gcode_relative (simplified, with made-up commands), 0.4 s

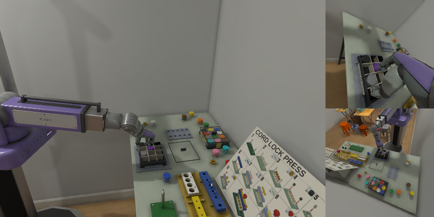R 616 168 884, -1 1 -100, 46 89 1, 53, tips 15 13 122, 23 82 123, 6 81 123, -9 31 78, -18 32 70. Base. Camera 822 -732 1539, -11 90 -43, 99 13 1

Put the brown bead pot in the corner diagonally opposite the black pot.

G91 G1 X0.1 Y-0.2 Z0.2 A0.1 B-0.1 C0.0 S53.2
M100 (base) 33.5 53.9 0.0
